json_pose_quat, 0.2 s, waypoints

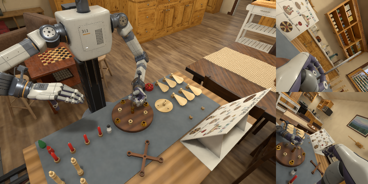R 516 -306 291, 19 36 -91, 43 80 41, 96, tips 15 -12 123, 21 106 124, 4 106 125, -13 107 122, -28 104 102. L 542 -11 132, 25 -96 16, -97 -26 -4, 0, tips 18 -36 107, 19 -52 108, 6 -45 64, -10 -42 57, -22 -41 52. Base. Camera 1019 -356 746, -57 46 -68, 61 79 2
{"right": {"position": [0.516, -0.306, 0.291], "rotation": [0.049, 0.237, 0.949, 0.203], "gripper": 0.096, "thumb": [0.015, -0.012, 0.123], "index": [0.021, 0.106, 0.124], "middle": [0.004, 0.106, 0.125], "ring": [-0.013, 0.107, 0.122], "little": [-0.028, 0.104, 0.102]}, "left": {"position": [0.542, -0.011, 0.132], "rotation": [0.453, 0.505, -0.408, 0.611], "gripper": 0.000, "thumb": [0.018, -0.036, 0.107], "index": [0.019, -0.052, 0.108], "middle": [0.006, -0.045, 0.064], "ring": [-0.010, -0.042, 0.057], "little": [-0.022, -0.041, 0.052]}, "base": [0.000, 0.000, 0.000]}

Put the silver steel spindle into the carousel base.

{"left": {"position": [0.541, -0.010, 0.126], "thumb": [0.019, -0.040, 0.106], "index": [0.020, -0.047, 0.105], "little": [-0.021, -0.041, 0.053]}}
